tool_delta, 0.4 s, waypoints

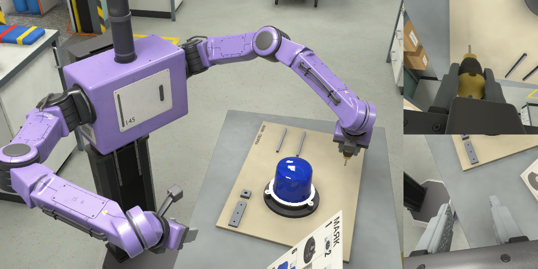R -69 783 660, 36 71 61, 86 0 -50, 50. L 412 843 1005, 17 89 43, -93 0 37, 32. Base. Camera 1864, -2 61 79, 100 3 0

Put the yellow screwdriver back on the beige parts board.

R500500500 L520500513500504500496
